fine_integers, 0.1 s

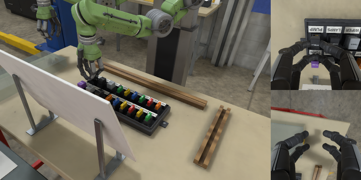R 415 -450 116, 0 0 -100, -99 -17 0, 32, tips 18 -24 146, 18 24 146, -18 24 146, -18 -24 146. L 537 -67 76, -1 -4 -100, 1 100 -4, 14, tips 19 13 145, 18 -17 145, -18 -5 145, -18 4 145. Base. Camera 1042 455 530, -69 -42 -59, -54 84 4
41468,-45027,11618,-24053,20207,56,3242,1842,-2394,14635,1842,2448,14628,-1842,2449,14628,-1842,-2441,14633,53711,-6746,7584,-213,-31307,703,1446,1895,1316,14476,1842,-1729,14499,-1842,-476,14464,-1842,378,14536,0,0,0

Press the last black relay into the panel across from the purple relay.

41447,-45053,11616,-24058,20214,52,3266,1842,-2413,14640,1842,2479,14636,-1842,2480,14636,-1842,-2472,14640,53703,-6743,7133,-208,-31311,700,0,1876,-2388,11876,1742,3466,10303,-1842,4254,9794,-1842,-4421,9638,0,0,1
